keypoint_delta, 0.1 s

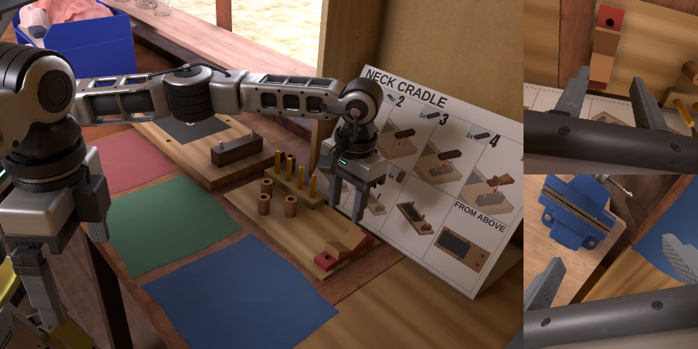R -191 362 358, 0 100 0, 8 0 100, 110. L 158 519 671, 0 100 0, -61 0 79, 46. Base. Camera 1517, 1 56 83, 100 -1 0

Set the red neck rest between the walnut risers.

R500500500500500500500500500 L506522491501500500501500500 B500500500
